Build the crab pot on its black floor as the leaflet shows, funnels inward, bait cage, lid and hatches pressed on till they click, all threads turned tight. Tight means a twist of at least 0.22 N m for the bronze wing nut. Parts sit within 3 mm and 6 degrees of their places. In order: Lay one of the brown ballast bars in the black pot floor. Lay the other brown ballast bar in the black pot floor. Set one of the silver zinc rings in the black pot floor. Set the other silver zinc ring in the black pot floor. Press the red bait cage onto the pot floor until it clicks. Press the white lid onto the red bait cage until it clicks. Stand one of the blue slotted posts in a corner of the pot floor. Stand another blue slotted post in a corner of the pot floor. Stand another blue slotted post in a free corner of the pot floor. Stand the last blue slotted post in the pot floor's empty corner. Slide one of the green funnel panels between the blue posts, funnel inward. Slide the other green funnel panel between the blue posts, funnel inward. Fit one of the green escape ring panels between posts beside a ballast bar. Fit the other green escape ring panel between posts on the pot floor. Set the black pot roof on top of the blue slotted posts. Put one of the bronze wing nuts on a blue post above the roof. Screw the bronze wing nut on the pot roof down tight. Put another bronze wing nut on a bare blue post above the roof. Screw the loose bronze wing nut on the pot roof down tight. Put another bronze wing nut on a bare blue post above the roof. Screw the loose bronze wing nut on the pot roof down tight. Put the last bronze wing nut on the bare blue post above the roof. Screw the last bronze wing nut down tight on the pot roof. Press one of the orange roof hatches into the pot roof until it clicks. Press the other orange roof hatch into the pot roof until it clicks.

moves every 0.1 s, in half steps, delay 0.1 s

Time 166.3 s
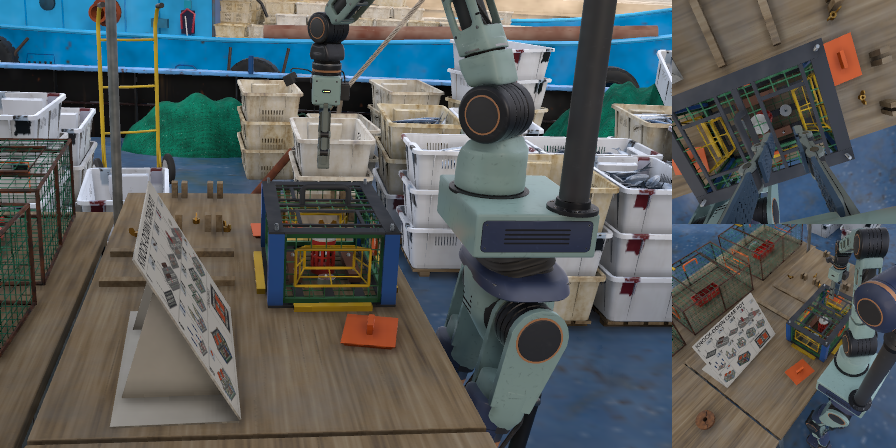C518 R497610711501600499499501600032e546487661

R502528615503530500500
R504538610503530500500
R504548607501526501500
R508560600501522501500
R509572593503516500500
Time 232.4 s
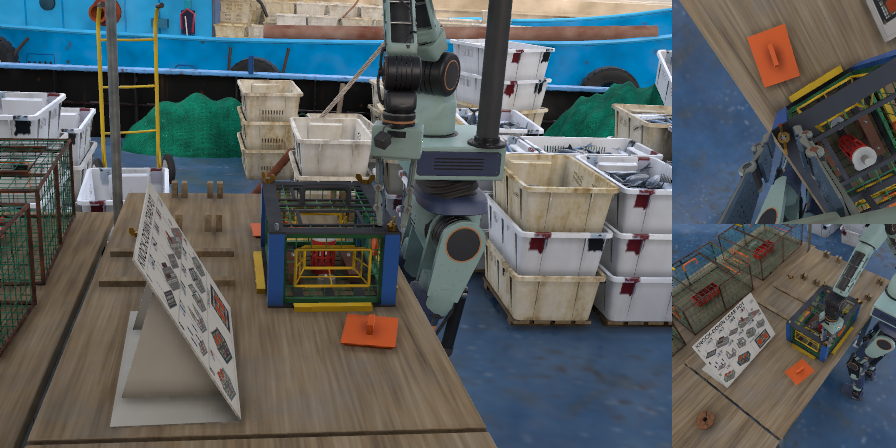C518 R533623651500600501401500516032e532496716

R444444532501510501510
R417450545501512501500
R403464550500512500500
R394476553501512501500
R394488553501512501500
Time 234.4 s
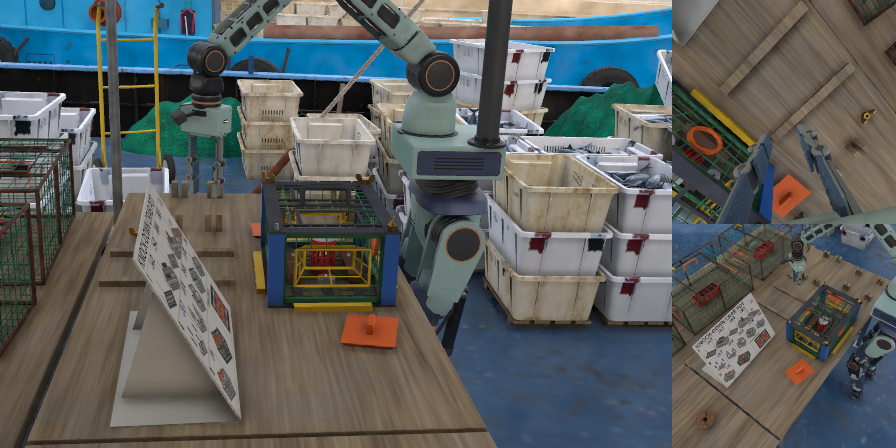C518 R430629706498600503407497537042e494509744

R407542560501502504500e452562520
R407544563501504504500
R409542564500506503500
R410542569500510503500
R414542570499512504500
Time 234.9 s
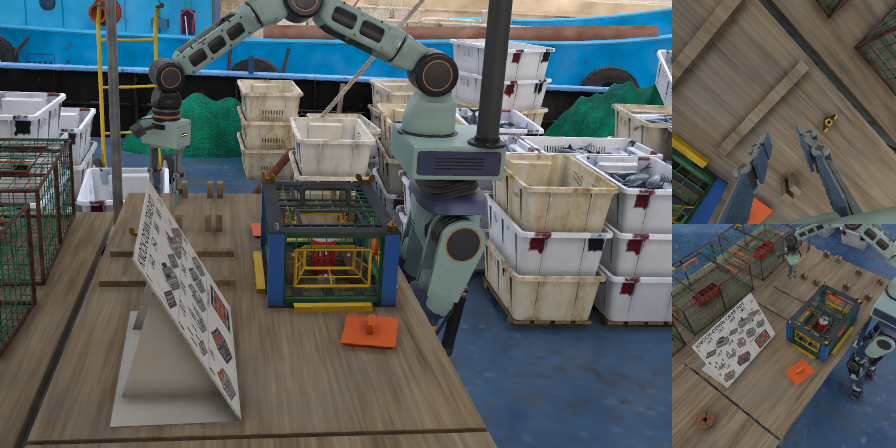C518 R404641723497600504409496540042e480528750

R424538569499514504500
R435532563500516503500
R452526548500514503500
R469518531500512503500
R485506516
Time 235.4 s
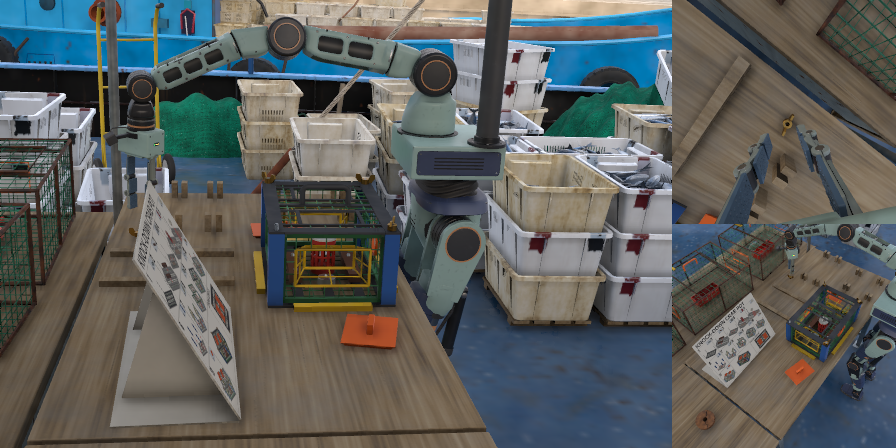C518 R387650740496600503415495553042e471553755

hold
R499500499
hold
R499504499
R499520499
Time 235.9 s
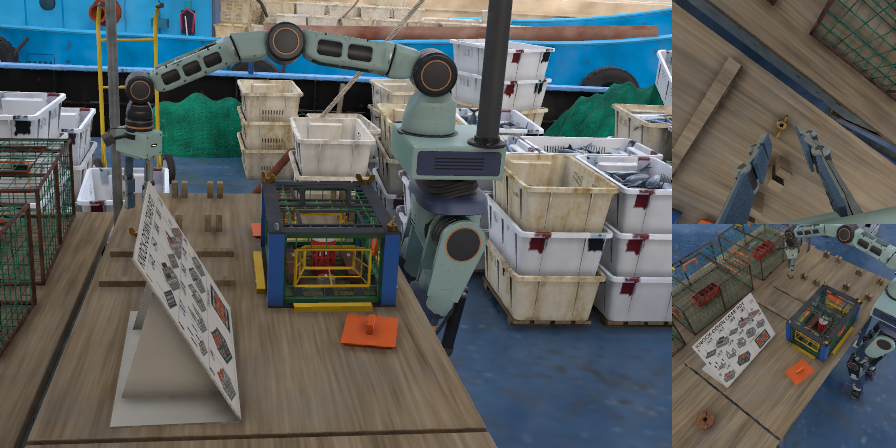C518 R386651741495600504416494553042e471553755

R500540497
R500556497
R499558499
R499548499
R499534499501500501460
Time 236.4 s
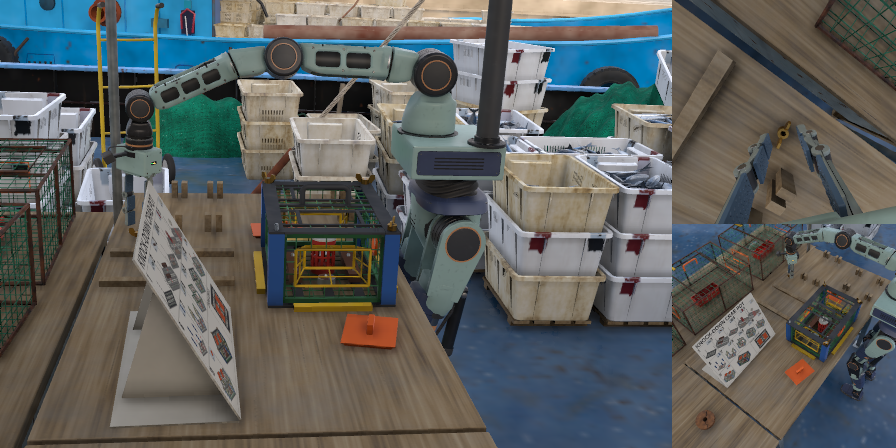C518 R386663740496600504416494553042e471562754

R500518500501500501460
R500508500500500500460
hold
R500502500
hold
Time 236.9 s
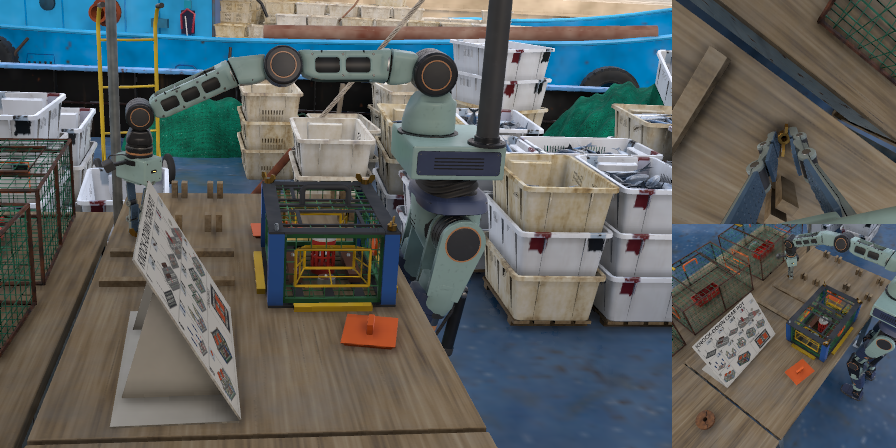C518 R386666740495600504416494553017e470567753

hold
hold
hold
R504484496
R510466487
R524452464
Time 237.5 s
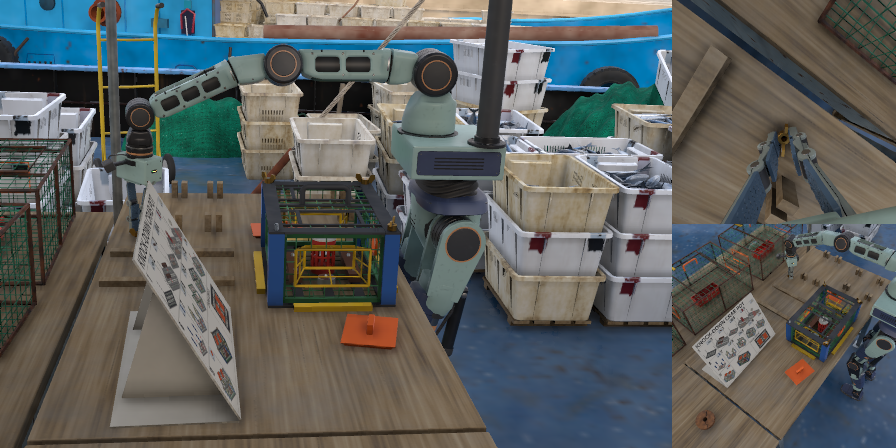C518 R386665740495600504416494553017e470565754

R542452440499500499500
R557450425
R566450419
R570452415
R573454417499498496500
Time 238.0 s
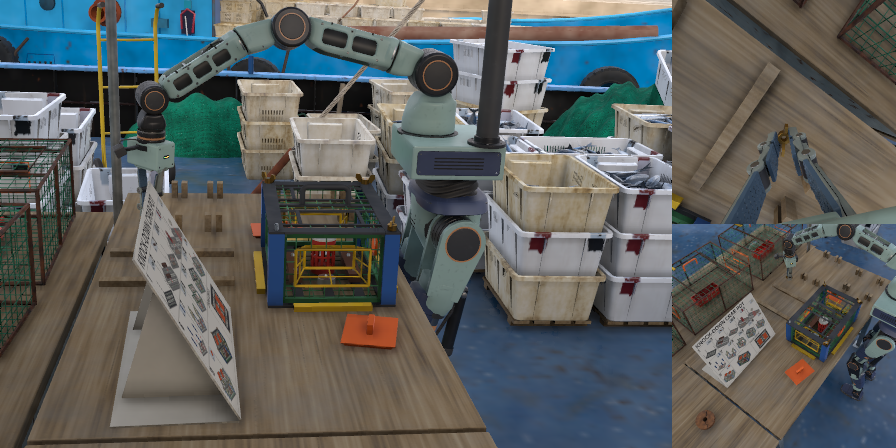C518 R398652724495600504416494553017e475542748

R573456420
R573458423
R576458420
R577458422499500496500
R579458423
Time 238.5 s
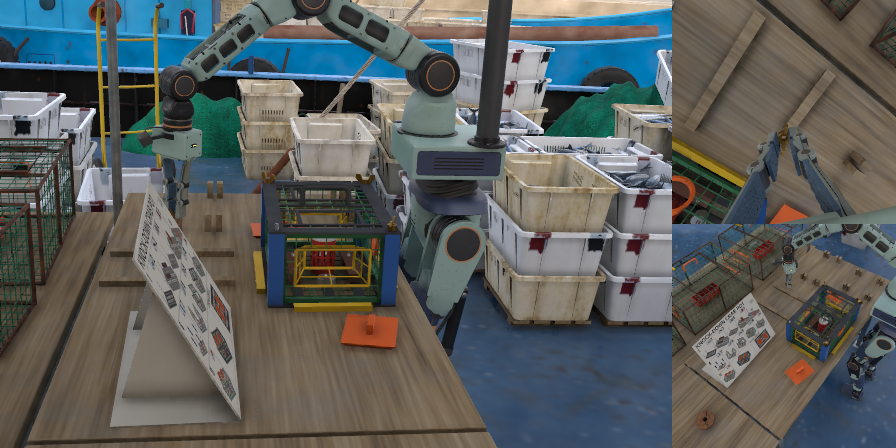C518 R418640702496600503415495553017e485524739

R577458424
R577458422499498499500
R579460423
R577462424
R580462422499498496500
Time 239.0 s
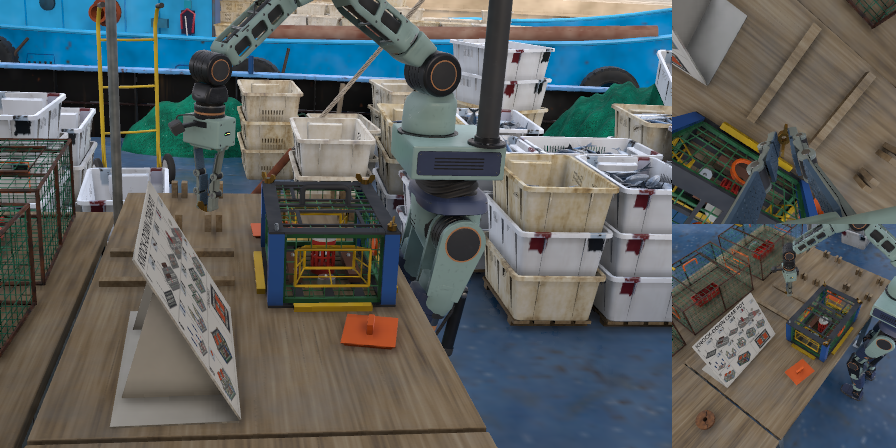C518 R441628679497600502415497552016e499511728

R579464420
R579466420
R580472419499500499500
R579480417
R571490424
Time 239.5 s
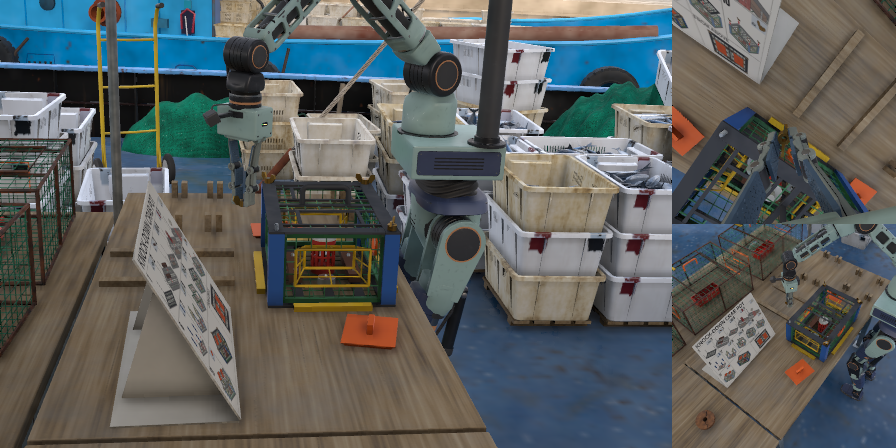C518 R460620659499600501414498551016e507508721

R563498436
R549504453499500499500
R531504469
R515502484
hold
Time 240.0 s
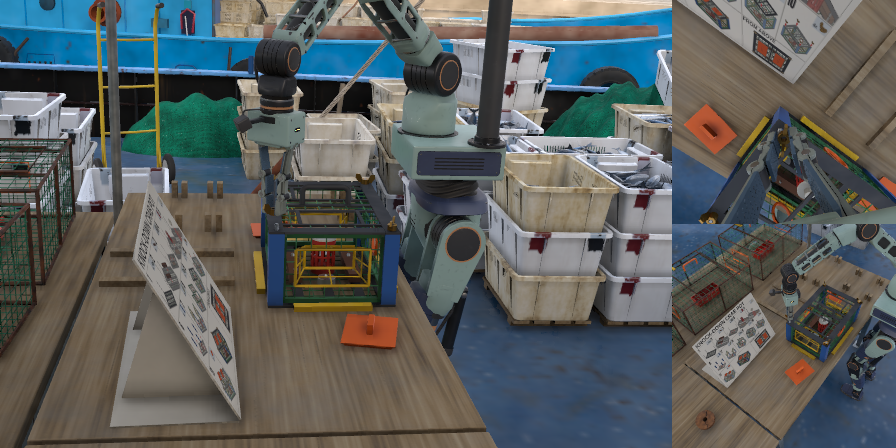C518 R475619644499600501414499551016e512510713

hold
hold
R499508501503500497500
R500516503506500497500
R500522503
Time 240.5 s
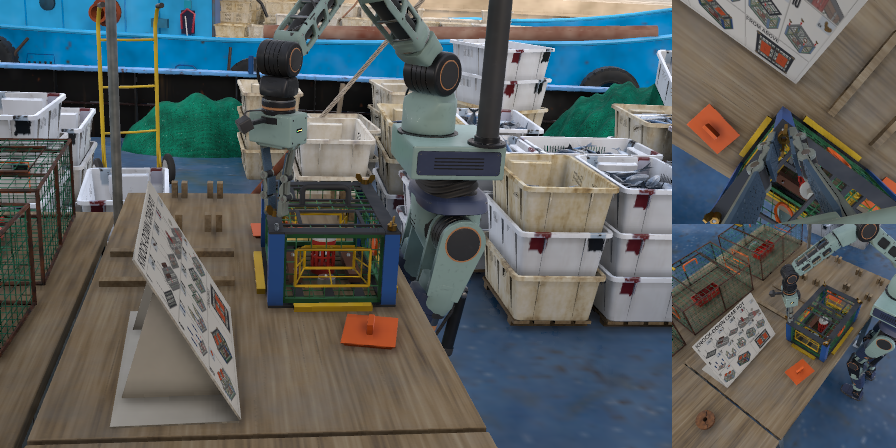C518 R476619643500600501414500551016e512511712

R500520500
R500518500
R500516500
R499512501
hold
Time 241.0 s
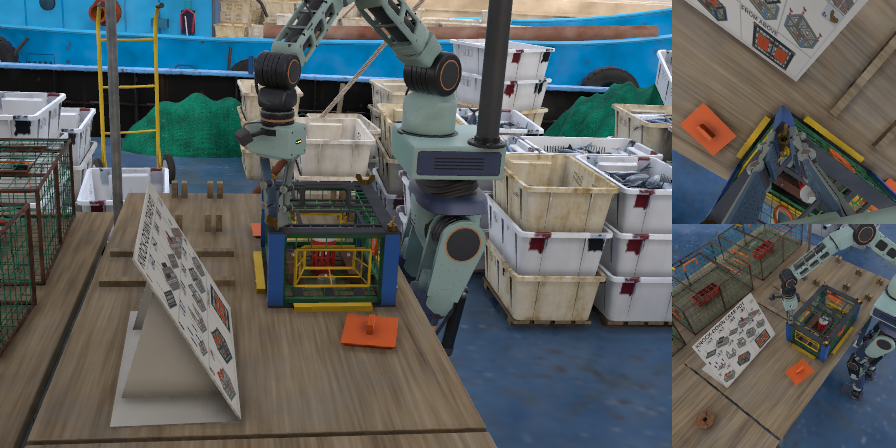C518 R476625644501600503414499551017e511513710

hold
R497500500500500500512
hold
hold
hold
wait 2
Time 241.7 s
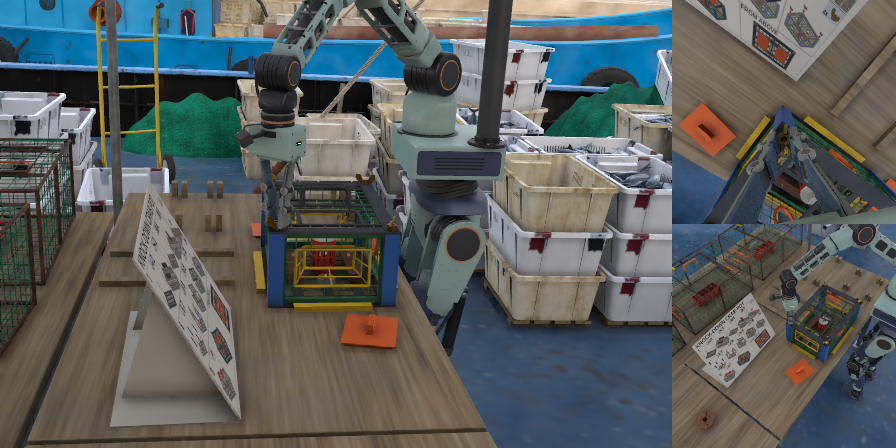C518 R476625644501600503414499551023e511514710

hold
R503500500
R503494500
R500482500
R496474504499500501500e497488514
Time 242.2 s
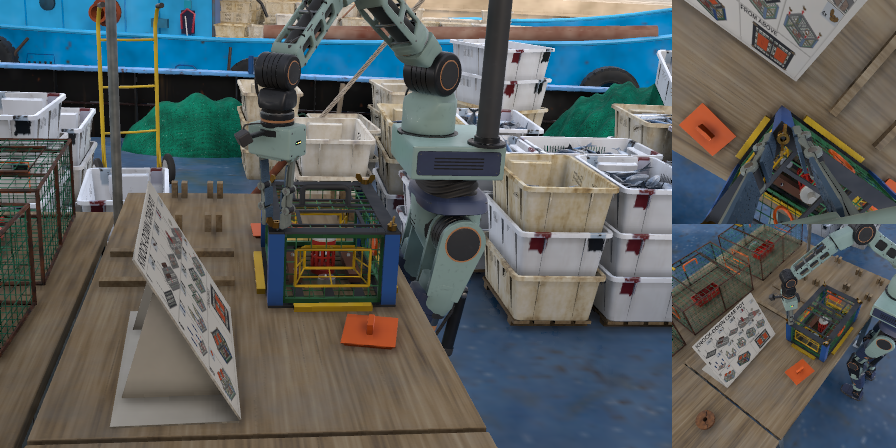C518 R476624644501600503414499551029e511513711

R492474511496500501500
R486482520496500501471
R482492524
R482504521
R487512516
